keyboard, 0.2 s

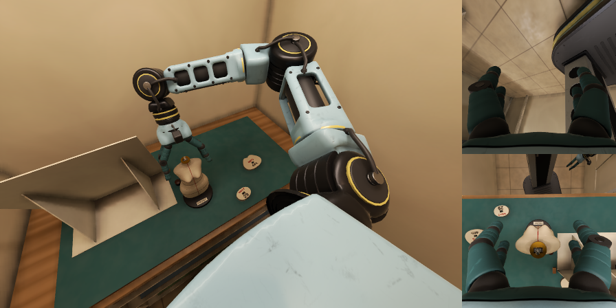R -130 371 267, 20 92 -35, -86 0 -51, 107, tips 19 -63 131, 19 60 132, -19 60 131, -19 -60 132. L -109 974 -375, 39 90 -20, 8 19 98, 112, tips 19 66 131, 19 -66 131, -19 -66 131, -19 66 131. Base. Head -46 50. Camera 1479, 0 77 64, 100 0 0

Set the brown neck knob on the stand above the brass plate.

R> z5 thumb 0 -1 -1
